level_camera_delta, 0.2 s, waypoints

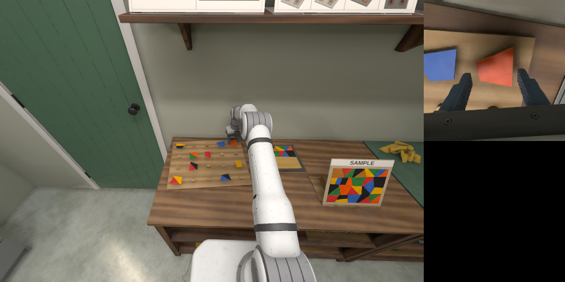R 145 746 765, 0 100 0, 97 0 22, 62. Base. Camera 1568, 0 70 72, 100 0 0

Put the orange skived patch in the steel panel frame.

R500500499500500500500 B500500500
